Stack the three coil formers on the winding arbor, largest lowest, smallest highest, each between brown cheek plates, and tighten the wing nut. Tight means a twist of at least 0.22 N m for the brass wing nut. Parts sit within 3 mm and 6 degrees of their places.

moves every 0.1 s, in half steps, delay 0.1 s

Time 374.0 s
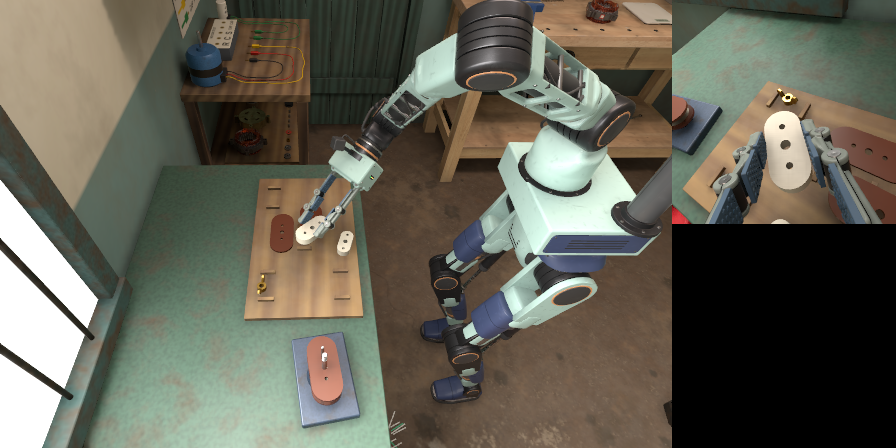C550 R493667396444561444429499570039e553560379

R514492426500462500500e507504482
R513492428499462502500e507504482
R514492426500462500500e508504484
R516492427498464499500e508504484
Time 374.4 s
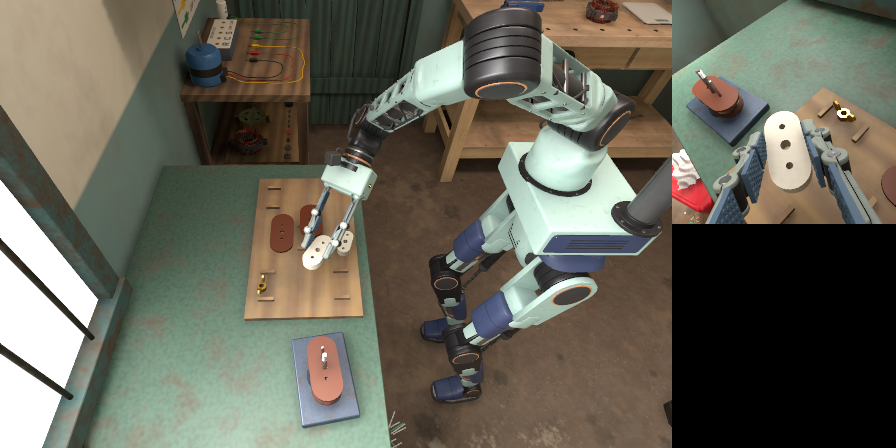C550 R496666379462562431412499547039e555561375

R516490427498464499500e508506481
R516492427500464500500
R516494427499462502500
R515492429499464502500
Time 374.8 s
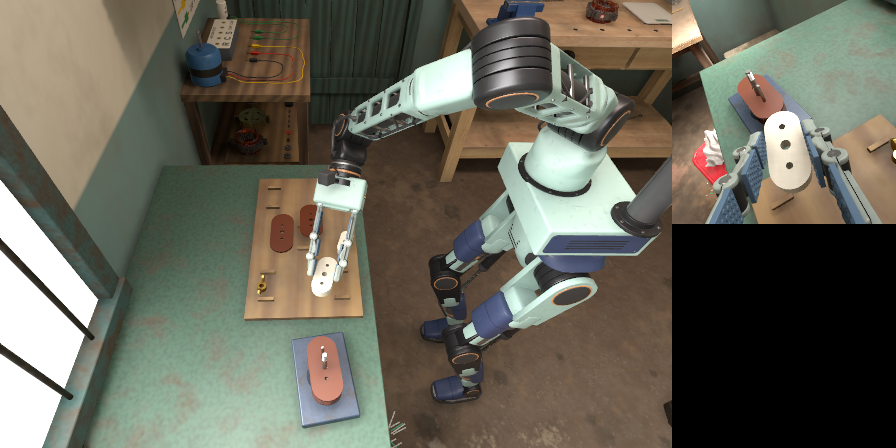C550 R500664363483562423402499521039e557562370

R515492429500464500500
R515492432500466500500e505516478
R512494442497472500500
R510494454497478500500
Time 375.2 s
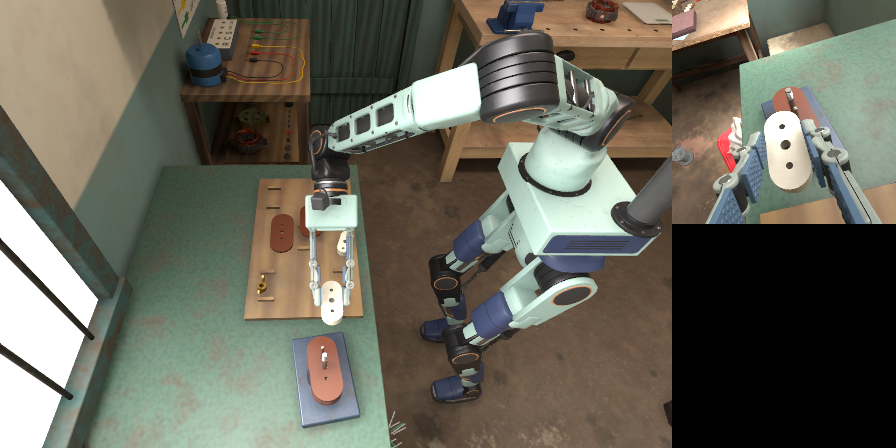C550 R503662348504562422400499494039e559564366

R507496470500484500500
R504498483500490500500
R502498491
hold
